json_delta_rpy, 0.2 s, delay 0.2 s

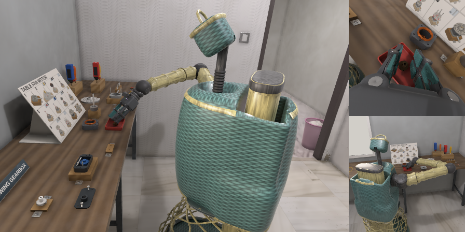R 610 -65 853, 36 68 -64, 88 -47 1, 30. Base. Camera -164 948 1397, 36 -85 -38, -91 -41 6

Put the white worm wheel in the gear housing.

{"arm": {"position": {"x": -3.0, "y": 8.3, "z": 20.0}}}
